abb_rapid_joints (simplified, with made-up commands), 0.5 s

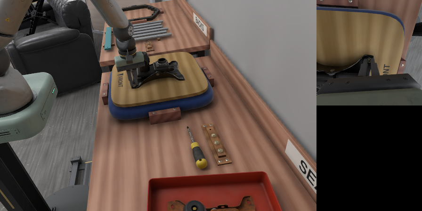R joints -2 39 23 119 -32 28 -49, 450 161 98, 0 0 -100, -99 -14 0, 9. Torso joints 559. Base. Camera 492 -770 624, 4 81 -58, 99 -13 -11
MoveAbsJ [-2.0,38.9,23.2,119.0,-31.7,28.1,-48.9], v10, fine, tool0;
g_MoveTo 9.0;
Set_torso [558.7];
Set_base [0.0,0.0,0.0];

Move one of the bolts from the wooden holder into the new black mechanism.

MoveAbsJ [-1.4,37.8,24.0,119.2,-31.1,28.9,-49.4], v20, fine, tool0;
g_MoveTo 22.0;
Set_base [0.0,-0.2,0.0];
